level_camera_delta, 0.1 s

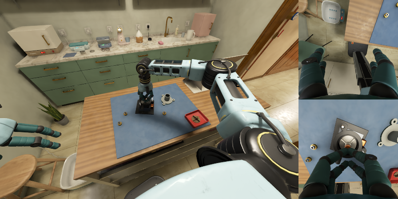R -22 462 448, 0 100 1, 96 0 29, 0, tips 19 -7 130, 19 5 131, -19 6 131, -19 -6 131. L -329 288 82, 0 100 0, 88 0 47, 112, tips 19 66 131, 19 -66 131, -19 -66 131, -19 66 131. Base. Head -28 47. Camera 584, 0 73 69, 100 0 0

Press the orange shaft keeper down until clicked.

R500500500500499500521t500486501i500516500m500515500r500485500 L500500500 B500500500 E501500
